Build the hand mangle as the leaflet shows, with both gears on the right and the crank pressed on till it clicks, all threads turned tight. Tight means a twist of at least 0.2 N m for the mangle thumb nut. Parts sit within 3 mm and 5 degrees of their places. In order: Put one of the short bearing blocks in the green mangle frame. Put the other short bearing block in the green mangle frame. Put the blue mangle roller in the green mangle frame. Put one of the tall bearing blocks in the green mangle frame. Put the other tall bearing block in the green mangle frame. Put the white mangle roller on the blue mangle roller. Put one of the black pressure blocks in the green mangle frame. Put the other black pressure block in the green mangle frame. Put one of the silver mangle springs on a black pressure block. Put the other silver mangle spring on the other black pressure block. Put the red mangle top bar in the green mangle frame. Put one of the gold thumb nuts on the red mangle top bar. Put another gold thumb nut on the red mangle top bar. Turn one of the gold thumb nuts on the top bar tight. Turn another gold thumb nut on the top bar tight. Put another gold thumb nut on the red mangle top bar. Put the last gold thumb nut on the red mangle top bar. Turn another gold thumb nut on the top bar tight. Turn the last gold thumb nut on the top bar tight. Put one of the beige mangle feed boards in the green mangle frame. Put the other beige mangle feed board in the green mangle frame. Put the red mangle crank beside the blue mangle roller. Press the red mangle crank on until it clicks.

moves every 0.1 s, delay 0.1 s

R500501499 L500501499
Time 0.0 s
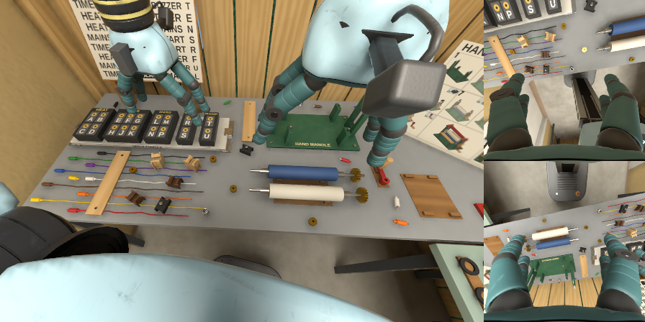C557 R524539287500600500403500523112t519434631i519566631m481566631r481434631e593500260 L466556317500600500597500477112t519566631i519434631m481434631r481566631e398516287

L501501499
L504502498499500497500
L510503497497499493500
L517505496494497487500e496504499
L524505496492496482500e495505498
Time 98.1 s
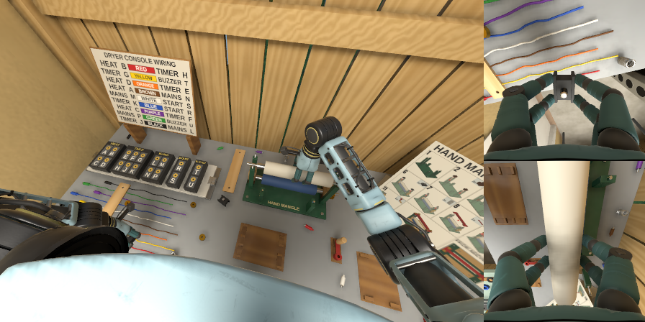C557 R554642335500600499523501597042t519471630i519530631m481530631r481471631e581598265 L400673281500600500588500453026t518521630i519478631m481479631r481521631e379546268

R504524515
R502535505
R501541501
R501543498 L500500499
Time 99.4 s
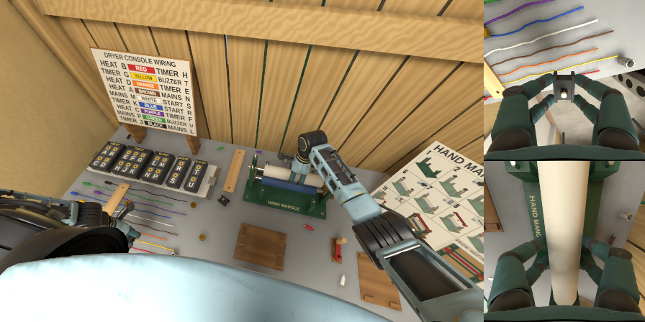C557 R555664341500600500523500597042t519471630i519530631m481530631r481471631e575599267 L400673282500600500588500453026t518521630i519478631m481479631r481521631e379546268

L499500497
hold
hold
L500501499
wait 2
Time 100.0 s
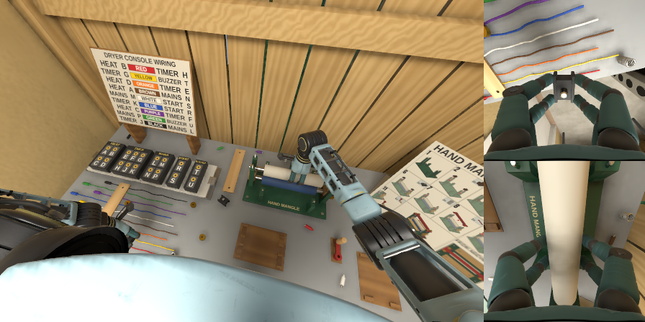C557 R555664341500600500523500597042t519471630i519530631m481530631r481471631e575599267 L399673281500600500588500453026t518521630i519478631m481479631r481521631e379546268

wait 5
R501503497499500499500
R501508496499499497500
R500510497
R498507498
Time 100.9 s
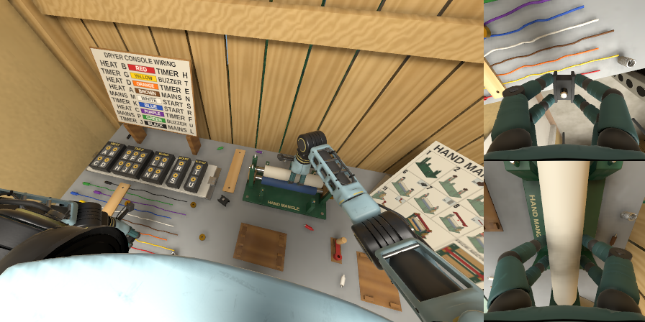C557 R556666340502600499522500598042t519471630i519530631m481530631r481471631e574599268 L399673281500600500588500453026t518521630i519478631m481479631r481521631e379546268

R497504499i501461483m501461482r501539482
R496503500i501461483m501461483r501539482
R497503500501500502500i501461483m501461483r501539482
R499504499501500503500i501461483m501461483r501539482
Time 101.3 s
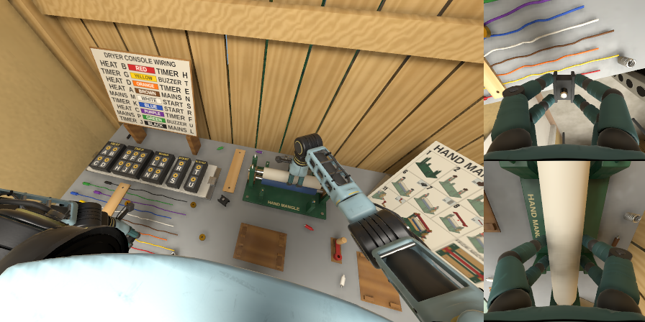C557 R555669340503600499522500598042t519471630i519530631m481530631r481471631e572598268 L399673281500600500588500453026t518521630i519478631m481479631r481521631e379546268

R502504498i501461483m501461483r501539482
R503503498i501461483m501461483r501539482
Ri501461483m501461483r501539482
R501500498i501461483m501461483r501539482
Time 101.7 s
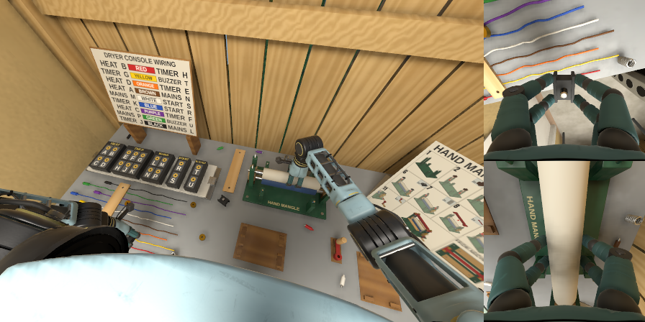C557 R555671340500600500522500598042t519471630i519530631m481530631r481471631e573599268 L399673281500600500588500453026t518521630i519478631m481479631r481521631e379546268

R501499498i501461483m501461483r501539482
Ri501461483m501461483r501539482 Lt500489497m500521492
Ri501461483m501461483r501539482
R500497499i501461483m501461483r501539482
Ri501461483m501461483r501539482
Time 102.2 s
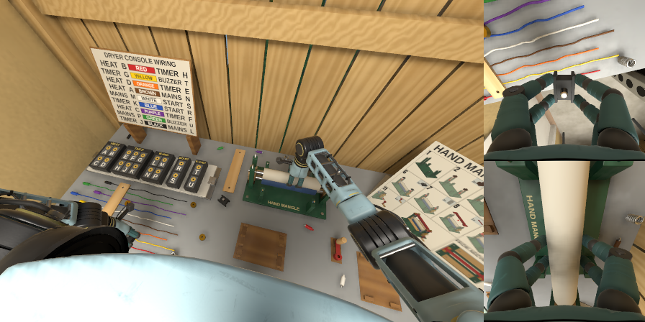C557 R555671340500600500522500598042t519471630i519530631m481530631r481471631e573599268 L399673281500600500588500453026t518521631i519478631m481479631r481521631e379546268

R500497499i501461483m501461483r501539482
Ri502461483m502461483r501539482
R500497498i502461483m502461483r502539482
R500497498i502461483m502461483r502539482
Ri502461483m502461483r502539482
Ri502461483m502461483r502539482
Rt500524492i502463484m502462484r502537483
R500501499t500512497i501481495m501481495r501519495
Rt500499500i500501500m500501500r500499500
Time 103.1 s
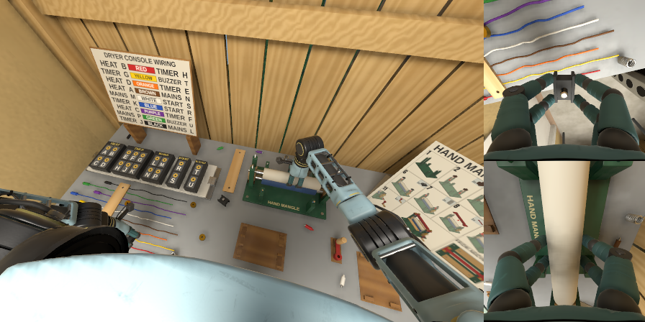C557 R555670340500600500522500598043t519471630i519530631m481530631r481471631e573599268 L399673281500600500588500453026t518521631i519478631m481479631r481521631e379546268

Rt500498500i500502500m500502500r500498500
Rt500496500i500504500m500504500r500496500
Rt500492500i500508500m500508500r500492500
Rt500492500m500508500r500492500
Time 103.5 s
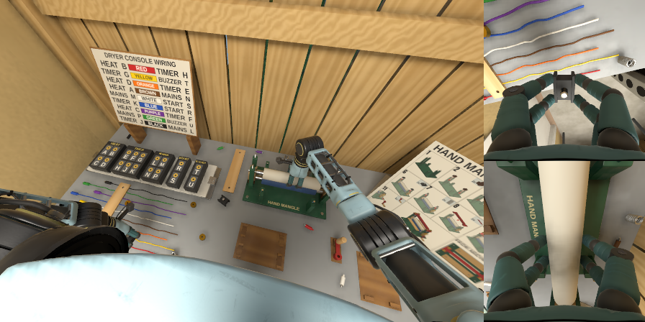C557 R555670341500600500522500598049t519467630i519533631m481533631r481468631e573599268 L399673282500600500588500453026t518521631i519478631m481479631r481521631e379546268

Rt500495501i500505500m500505500r500494500
hold
Rr500499500
hold
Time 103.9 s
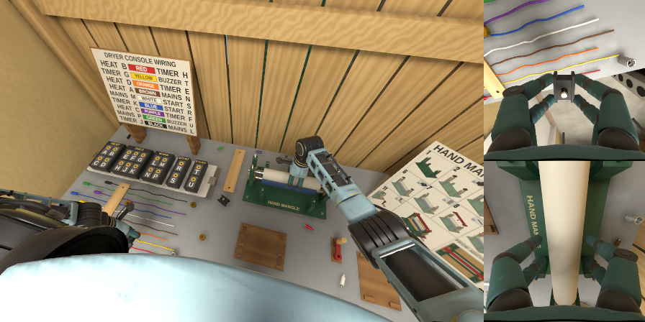C557 R555670341500600500522500598062t519461631i519539631m481539631r481461631e573599268 L399673282500600500588500453026t518521631i519478631m481479631r481521631e380546268

R501490499 L509496506500507500500
R502474498 L521489518500517500500
R516464495 L535481531500529500500
R537467490 L544475541500537500500
R551478487 L551472546500542500500
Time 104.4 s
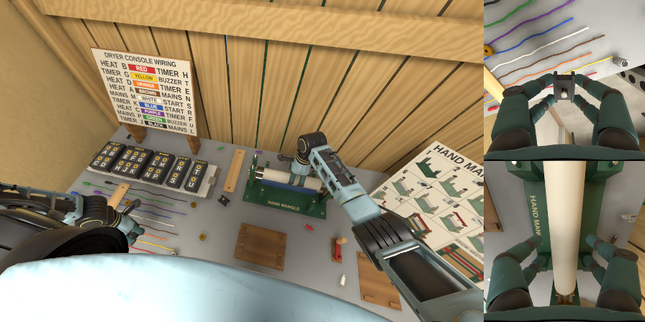C557 R558662340500600500522500598062t519461631i519539631m481539631r481461631e579599265 L407669289500600500575500434026t518521631i519478631m481479631r481521631e380546269

R554489486 L553471548500543500500
R540496489 L553471548500544500500
R522499493 L552471548500544499500
R508500497 L552472548500544499500
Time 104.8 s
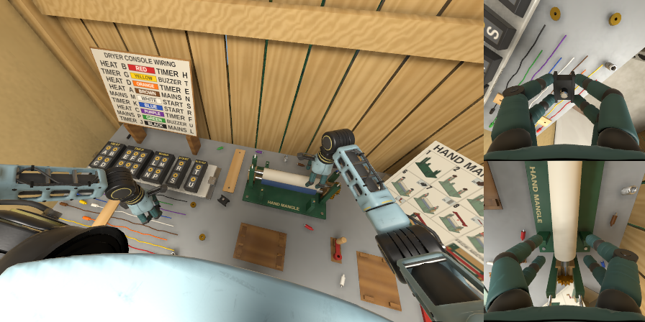C557 R573658336500600500522500598062t519461631i519539631m481539631r481461631e587599261 L424659306499600500533500406026t518521631i519478631m481479631r481521631e380555271

L552472549500544500500
L552472549501544500500
L552471548501544500500
L553472547501545500500
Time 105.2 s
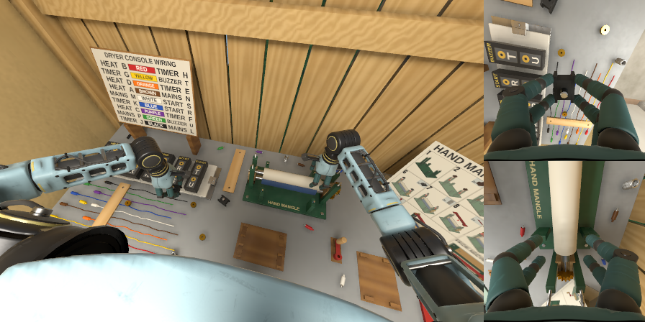C557 R575657336500600500522500598062t519461631i519539631m481539631r481461631e588599260 L442649323500600500481500402026t518521631i519478631m481479631r481521631e388575277

L555473545500545500500
L559477540500546500500
L564482534501546500500
L569488525501545500500
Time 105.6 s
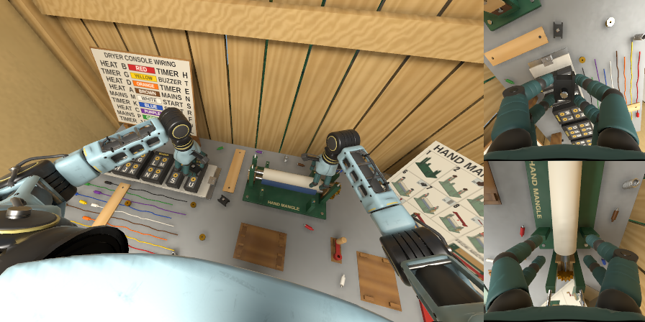C557 R575658336500600500522500598062t519461631i519539631m481539631r481461631e587599260 L461640339500600499433499426026t518521631i519478631m481479631r481521631e406585292

L574494518501545500500
L576498512501544500500
L577500510501544499500
L572501508501541499500
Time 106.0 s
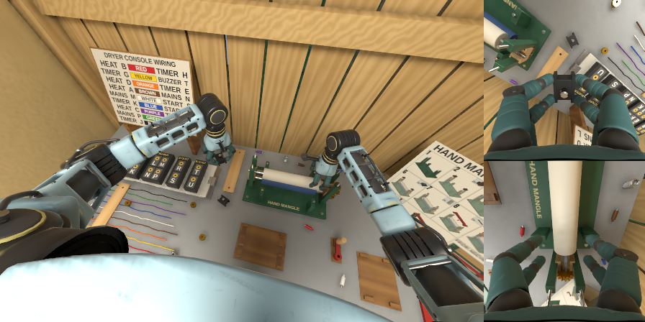C557 R575658336500600500522500598062t519461631i519539631m481539631r481461631e587599260 L487637346499600499404499471026t518521631i519478631m481479631r481521631e427587304

L565501507501537499500
L552506505501530499500
L538512504501522499500
L523523502501514499500
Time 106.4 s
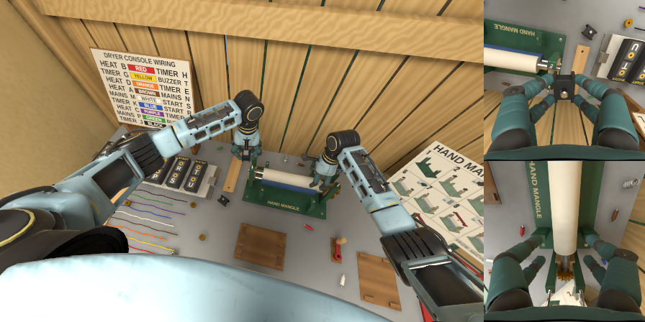C557 R574658336500600500522500598062t519461631i519539631m481539631r481461631e587599260 L508638350499600499401499514026t518521631i519478631m481479631r481521631e446584309

L510531501
L503529499
L499519499
hold
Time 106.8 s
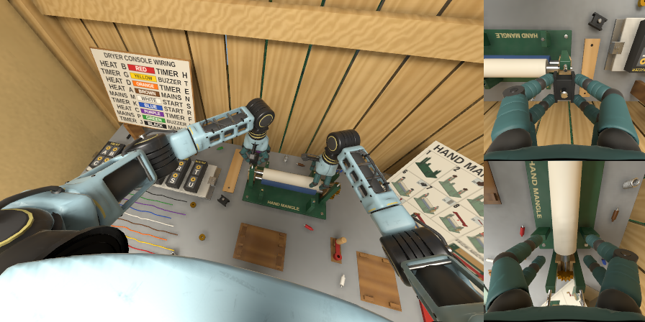C557 R574658336500600500522500598062t519461631i519539631m481539631r481461631e587599260 L513647350499600500403499522026t518521631i519478631m481479631r481521631e450586307

hold
hold
hold
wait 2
R499500499
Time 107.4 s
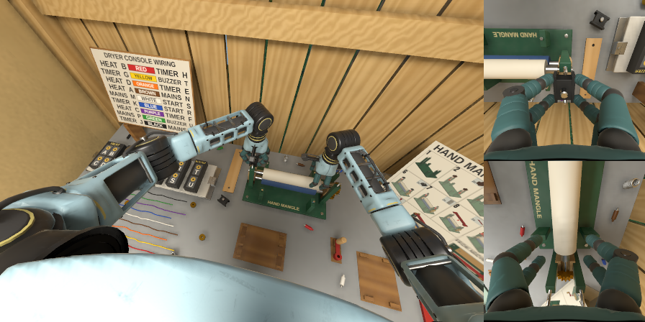C557 R574657336500600500522500598062t519461631i519539631m481539631r481461631e587599260 L513648350500600500402500522026t518521631i519478631m481479631r481521631e450586307

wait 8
L499501499500501500500
L499502499498501499500
L498504499497502498500
L498505500
